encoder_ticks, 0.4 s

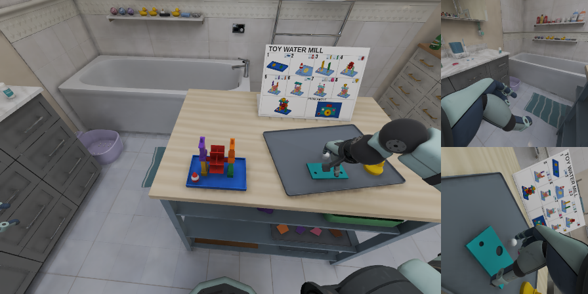R joints 153 88 38 121 79 27 -56, 416 -455 57, -5 -24 -97, 98 -19 -1, 57, tips 13 -8 104, 13 87 105, 5 37 62, -9 34 55. L joints 131 120 86 133 70 3 -19, 379 408 152, 47 -57 -68, -77 -64 1, 30, tips 13 -10 104, 12 -69 105, 5 -36 62, -9 -34 55. Torso joints 666. Base. Head -12 48. Camera 129 -16 548, 65 -14 -74, -21 -98 0
3793,3053,2479,3429,2944,2350,1416,57,13,-8,104,13,87,105,5,37,62,-9,34,55,3535,3411,3027,3564,2848,2078,1832,30,13,-10,104,12,-69,105,5,-36,62,-9,-34,55,666,0,0,2048,1912,2594

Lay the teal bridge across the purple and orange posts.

3753,3091,2440,3421,2867,2414,1361,57,13,-8,104,13,87,105,5,37,62,-9,33,55,3535,3411,3026,3563,2848,2078,1832,31,13,-10,105,12,-68,105,5,-36,62,-9,-34,55,666,0,0,2048,1913,2594
